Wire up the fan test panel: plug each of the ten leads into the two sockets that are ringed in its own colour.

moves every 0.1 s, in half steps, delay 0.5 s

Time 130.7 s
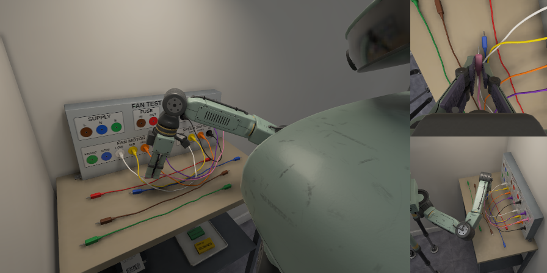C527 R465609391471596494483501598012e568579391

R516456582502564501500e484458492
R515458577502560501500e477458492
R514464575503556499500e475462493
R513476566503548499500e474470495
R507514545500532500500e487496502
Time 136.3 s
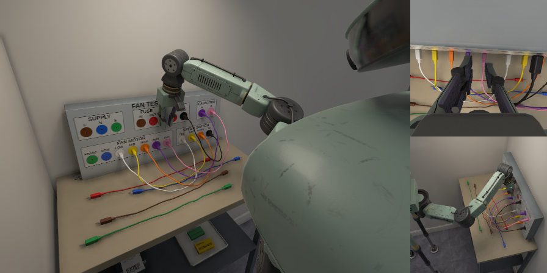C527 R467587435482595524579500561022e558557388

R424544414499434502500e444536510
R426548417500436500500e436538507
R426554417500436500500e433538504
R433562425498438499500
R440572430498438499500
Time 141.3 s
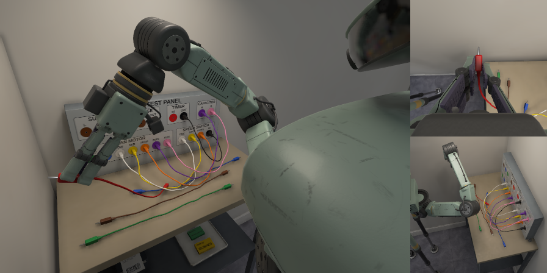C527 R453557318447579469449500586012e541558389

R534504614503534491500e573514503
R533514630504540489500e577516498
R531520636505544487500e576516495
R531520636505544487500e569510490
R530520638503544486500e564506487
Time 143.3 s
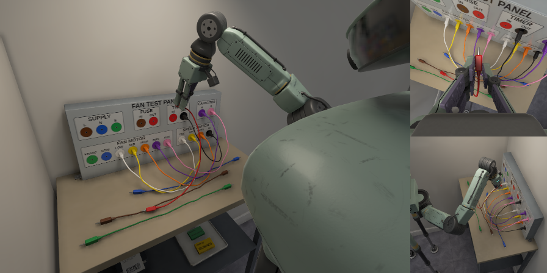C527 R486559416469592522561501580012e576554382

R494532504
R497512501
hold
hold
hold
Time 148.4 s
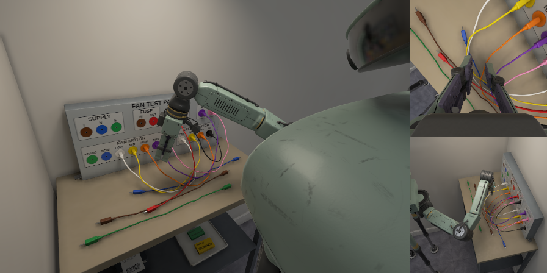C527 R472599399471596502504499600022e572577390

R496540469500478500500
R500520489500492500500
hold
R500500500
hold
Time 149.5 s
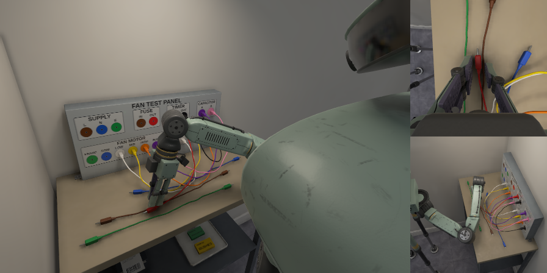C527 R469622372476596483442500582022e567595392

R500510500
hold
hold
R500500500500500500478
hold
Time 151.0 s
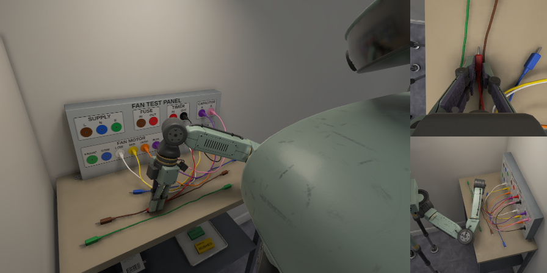C527 R469629372477596482438500578012e568600392

R491444567499560502500
R491448569499560502500e505454498
R490448571500562500500e499444497
R491450569500562500500
R491450569502562501500
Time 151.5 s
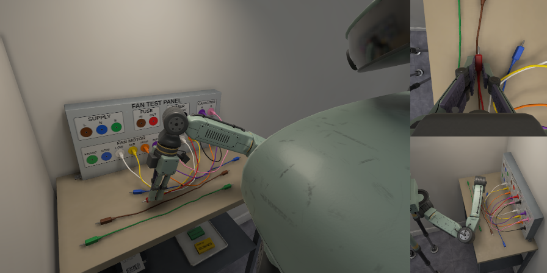C527 R468619376475596486450500587012e567594392

R490450571502562501500
R491450569502562501500e485446495
R491450569502562501500e479442493
R492448569502562501500e473444493
R492450571500562500500e467448492
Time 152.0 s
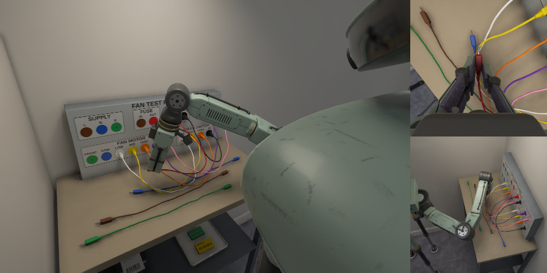C527 R466605395471596500505501600012e568581392

R491452569500560500500e460450492
R491452567502558501500
R493462555503544499500
R497478539503526499500
R498492523502512501500
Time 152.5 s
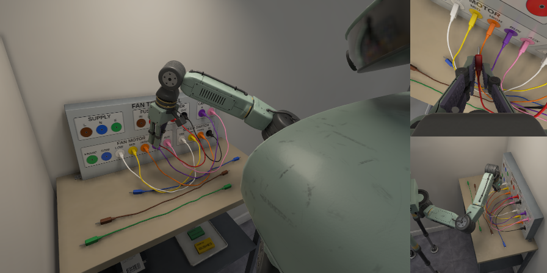C527 R464592413475596516557501582012e563568391

R499498508
hold
hold
hold
hold
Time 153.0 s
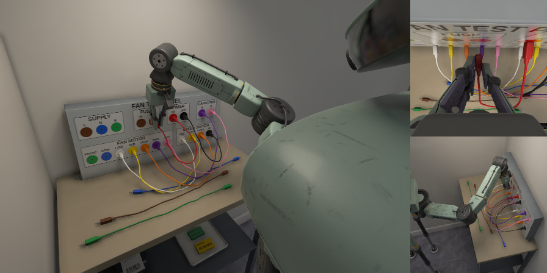C527 R462583427484596524584500555012e553558389

R500502500
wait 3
R499500502
R496500505500502500500
R495500507
R495500507
R495498509
R493500508
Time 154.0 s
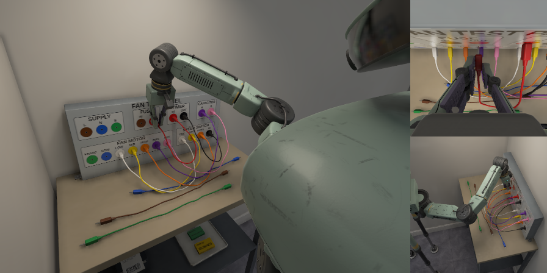C527 R462583428484595525585500553012e552558389

R493500508
R493500508
R492500510504500501500
R492502510505500504500
R492502512
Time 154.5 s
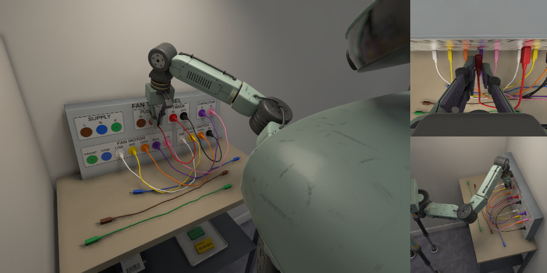C527 R461583429484595525585500553012e551558389

R490502516507498505500
R488502517507500505500
R488504517508500507500
Re509498499
R490504516
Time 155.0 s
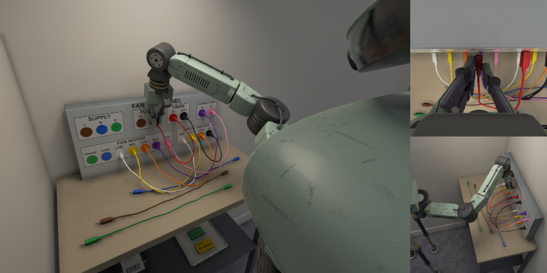C527 R460583431485595525585500552012e549558389

R492502512503500503500
R495502509500500500500
R497502503498500499500
R500500500496500499500
R501500498496500499500
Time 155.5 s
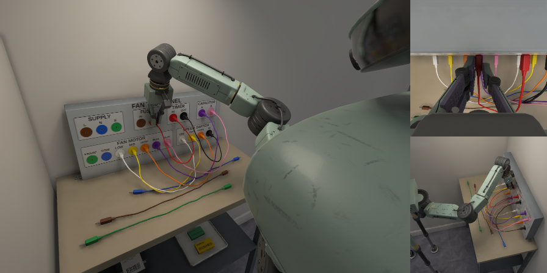C527 R459583432483594528585500553012e550558389

hold
hold
R499500497498502499510
hold
hold
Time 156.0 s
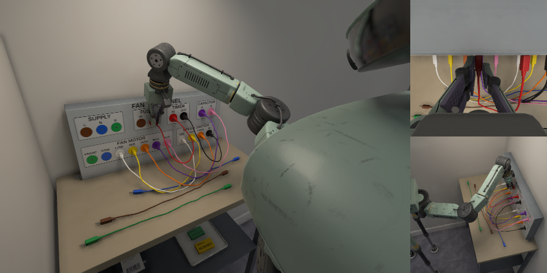C527 R459583432483595526585500553012e549558389

hold
R501494498500498500500
R498476493500496500500
R495464477500488500500
R485472442500474500500
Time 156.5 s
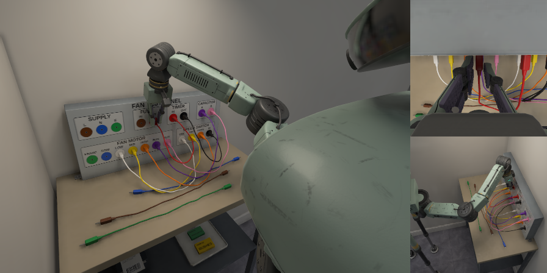C527 R459583432484595525585500552018e548557389

R476496411500460500500e513500500
R471526390500448500500e517518506
R470548381498440499500e515534512
R470560379498438499500
R469564377498438499500
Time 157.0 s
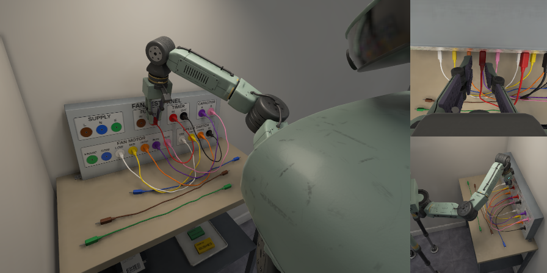C527 R458578428483595524582501558022e548556389

R470566379498438499500
R470568381498438499500e478546514
R470570379498436499500e471544511
R470568379498436499500
R472568382498438499500
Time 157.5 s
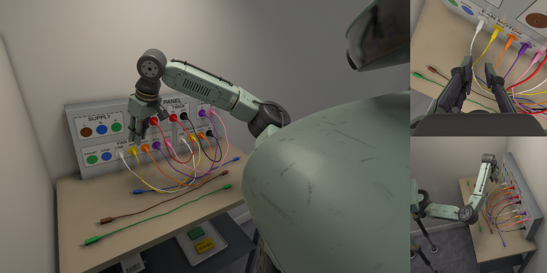C527 R451587399474595513545500590022e551561390

R471568384500438500500
R472566386499440502500e441542500
R475562398497448501500e444536497
R484552431498464499500
R492540463500480500500
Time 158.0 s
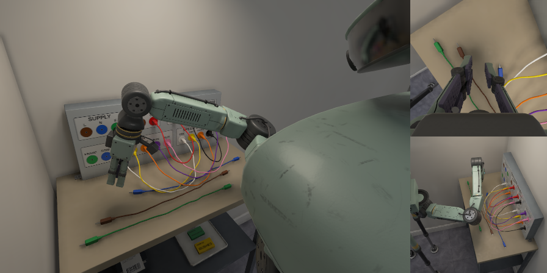C527 R443605368471596497490500599022e544574394

R497522484500492500500
hold
hold
hold
hold
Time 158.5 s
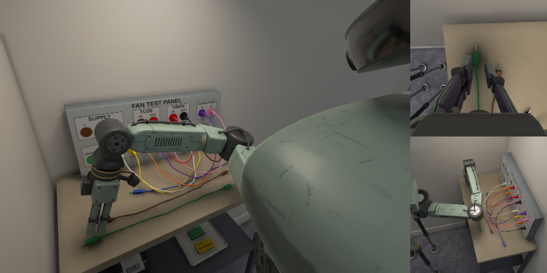C527 R437620344475596485449500586022e530584394

R497514501
R497526503
R497530501
R500522500
R500516500
R500510500
R500504500
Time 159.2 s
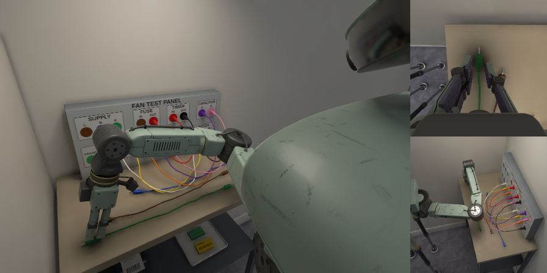C527 R436623342476596484446500584022e528586394

hold
R500500500500498500478
R500500500
hold
hold
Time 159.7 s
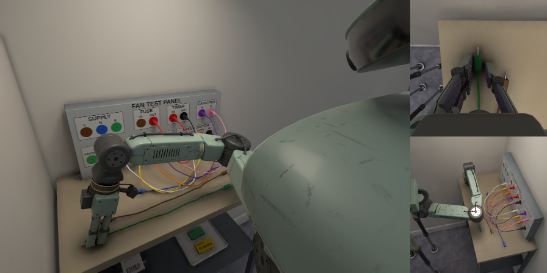C527 R436629342476596484446500584022e529590394

hold
hold
hold
hold
R500476500
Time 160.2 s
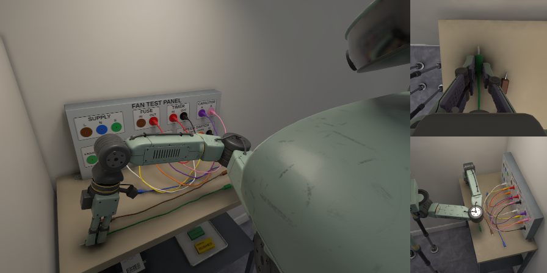C527 R436629342476596484446500584013e529590394

R499454504500504500500e500472500
R492444516500516500500e499458497
R484446535500530500500
R477464553500546500500
R470480566499556502500
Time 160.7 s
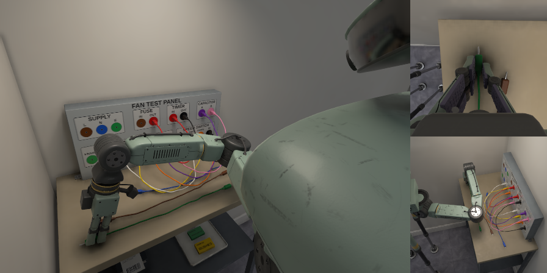C527 R436629342476596484446500584012e529590394

R468490572499560502500
R468488573500564500500e495470496
R468488572502562501500e487466493
R468488572502562501500e484470492
R468490572502562501500e480474491
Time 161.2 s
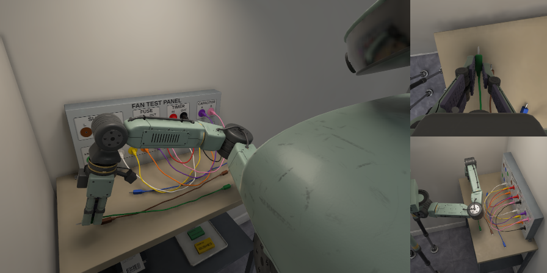C527 R433617349473596489464500593012e528581393

R468488573502564501500e472474488
R468490572502562501500e470476487
R468490572502562501500e463480485
R469490570502560501500e462478482
R472490568502558501500
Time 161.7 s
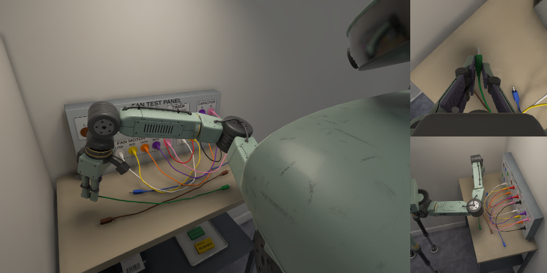C527 R426614366471596504514500599012e526575392

R475494559502546501500
R480500544500528500500
R489502524500512500500
R497502508501504503500
hold
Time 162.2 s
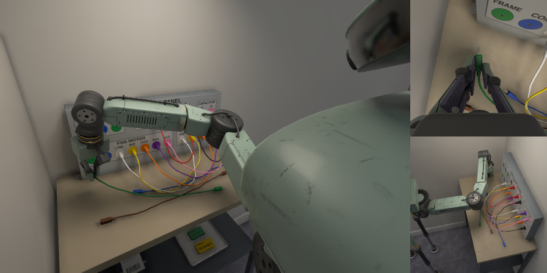C527 R417611387479596520569500572012e517568388

R500500500500500500500
hold
hold
hold
R499500504
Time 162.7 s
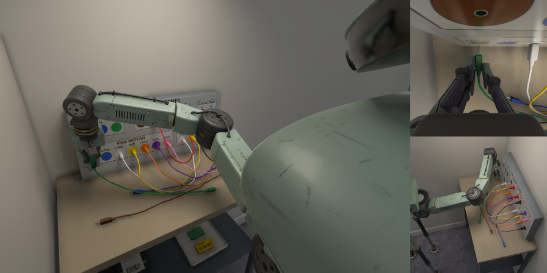C527 R413610397484596525584500554012e511568386

R495500507
R493500508
R494500506
R495500507
R495500509
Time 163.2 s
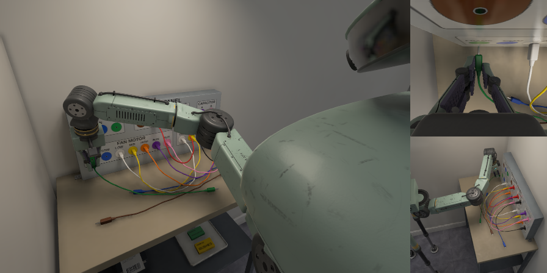C527 R413610397484595525585500553012e511568386

R492500510
R492500510
R492500510503498503500
R492502510505498504500
R492502512507500505500
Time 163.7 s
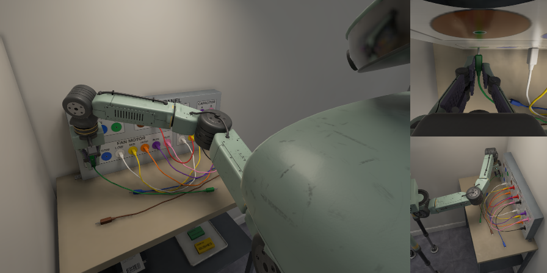C527 R411611399484596525585500553012e510568386

R489502513507500505500
R488502515506500506500
R488502515e502496501
R488502515504500506500
hold
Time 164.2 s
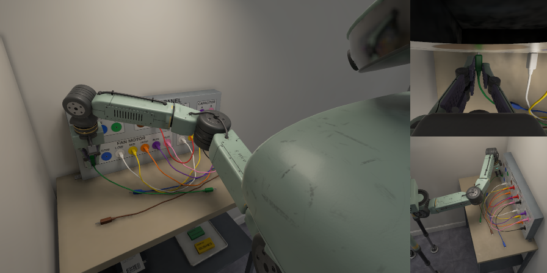C527 R411611400484595526584500554012e509569385

R492502510503498503500
R495500507499498502500
R497500501496500499500
R498498499496500499500
R501500498
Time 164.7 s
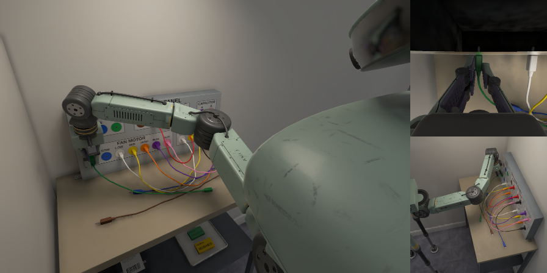C527 R410611401483595527585500553012e509568385

hold
hold
R499500497498500499510
hold
hold
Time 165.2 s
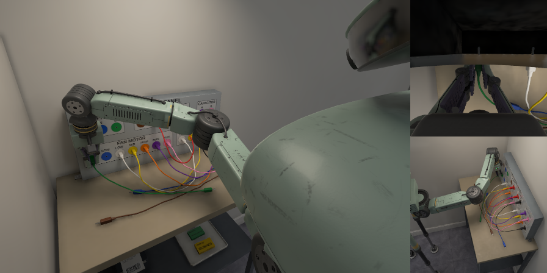C527 R410610401484595525584500554012e509568385

hold
R502494501
R506474502500504500500
R519456500500510500500
R549452498500526500500e533466503
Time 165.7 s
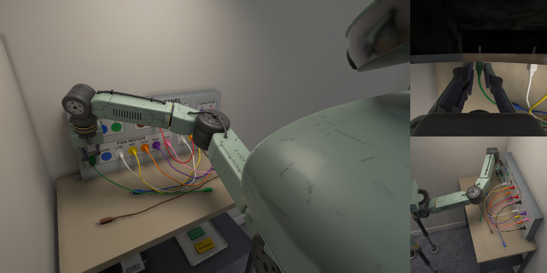C527 R410611401484596525584500554021e509568385

R582458497500542500500e556462509
R604460494500552500500e570464512
R616462494500558500500e577466510
R623462495498562499500e578466506
R623464493499562497500e578468502
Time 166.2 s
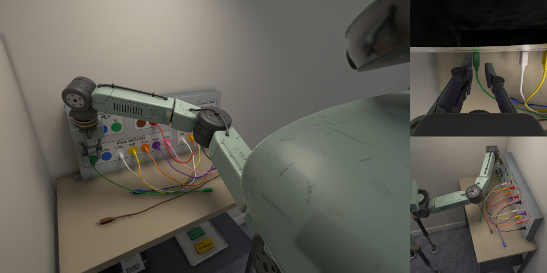C527 R413604400485596525587500549022e509566385

R623466493499562497500e577468498
R626472491499564497500e582470495
R628482492498564499500e587476493
R628496492498564499500e593484490
R623514493499564497500e591494488
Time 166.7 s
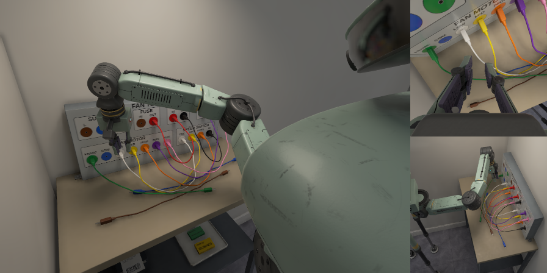C527 R438595399497595530600501507022e528557387

R622530492499564497500e592502486
R622542492498562499500e595508483
R615552492498562499500e594514480
R605566492498562499500e586520479
R585580494498552499500e567528485
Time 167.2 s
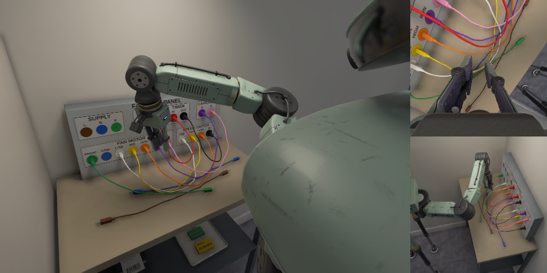C527 R474589397514596526585502448022e551550386

R553594495498534499500e543536498
R522596497498516499500e518538509
R504578499
R500550500
R500522500
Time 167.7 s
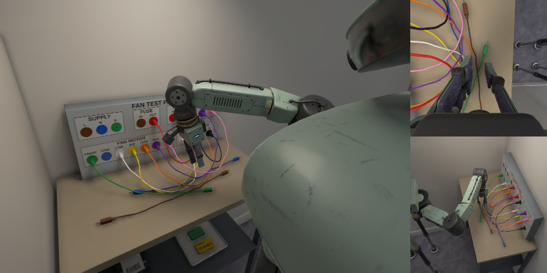C527 R501600395525596516549501413022e576553381

hold
R498500499
hold
hold
R502514501
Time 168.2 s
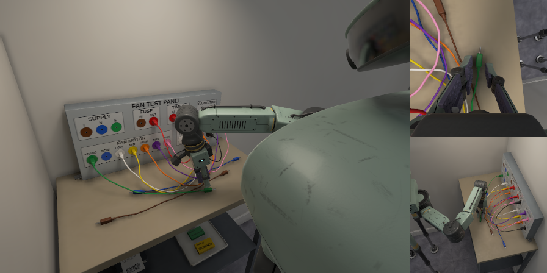C527 R508621394527596510535500406022e582561382

R502526501500498500500
R502530501
R500524500
R500516500
R500508500
hold
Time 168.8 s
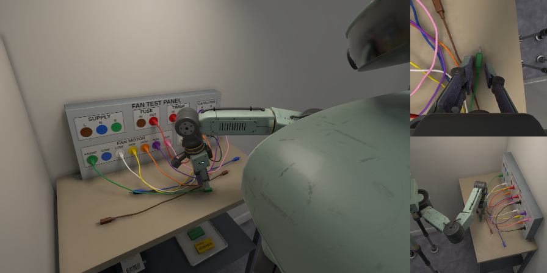C527 R508624394527596510535500406022e582562382

hold
R500502500500500500478
hold
hold
hold
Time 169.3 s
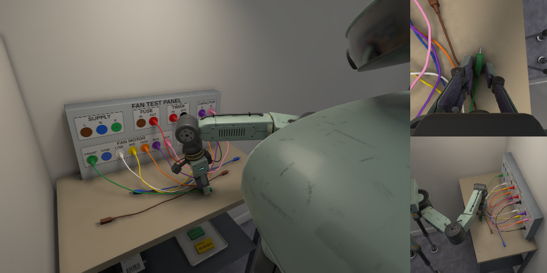C527 R508629394527596511536500407022e582565383

hold
hold
hold
hold
hold
hold
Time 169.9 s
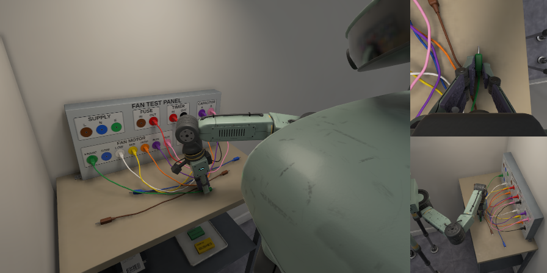C527 R508629394527596511536500407012e582565383

R500474500
R500444500
R500408500e497454484
R495386502501494498500e491444482
R473390505501474498500e473454493
R447406511498454499500e454468505
R424426516498440499500
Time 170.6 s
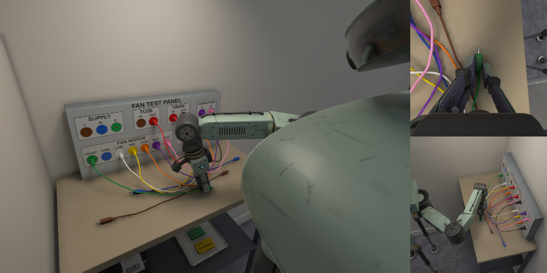C527 R508625394527596511536500407012e582564383

R411438517500432500500
R407448518503432499500
R404452519502432501500
R402458520502432501500e430494511
R400464520502432501500e433498510
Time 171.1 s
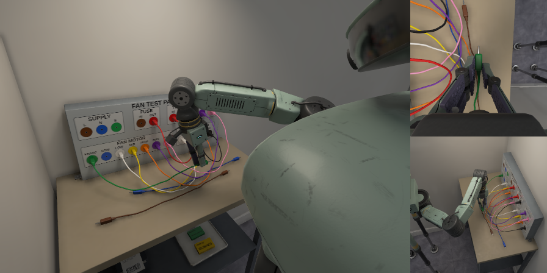C527 R503601396525596515551500414012e577553381

R395472520502432501500e431502510
R395480520501434503500e433510510
R393488520501432503500e432514508
R395496520501434503500e432516506
R393498520502434501500e431518503
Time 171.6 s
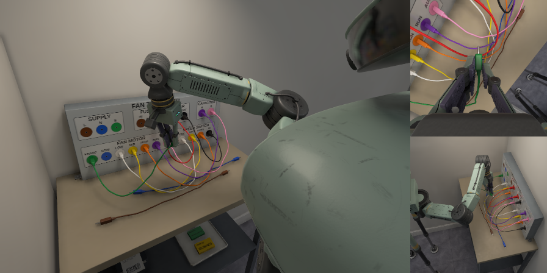C527 R476586401511596527593499465012e559552385

R400500520502438501500e432518499
R418506516501452503500e446516498
R445510512501472503500
R473508505501488503500
hold
